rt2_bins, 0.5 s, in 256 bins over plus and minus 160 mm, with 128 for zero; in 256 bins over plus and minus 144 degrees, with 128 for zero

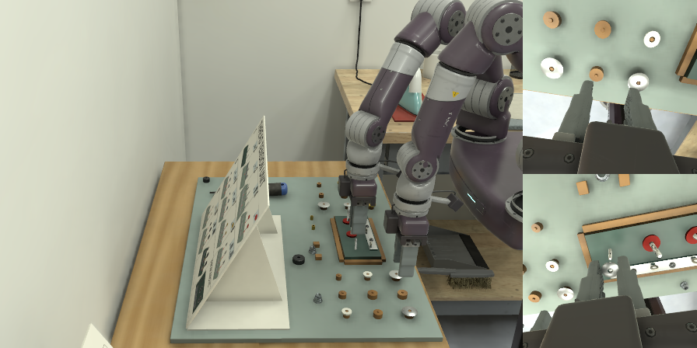R 387 64 88, 0 0 -100, 1 -100 0, 19. L 314 197 78, 1 0 -100, 0 -100 0, 38. Base. Camera 604 1219 781, -1 -90 -44, -100 1 0

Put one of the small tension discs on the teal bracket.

0 128 128 110 128 128 128 219 128 128 128 128 128 128 151 128 128 128
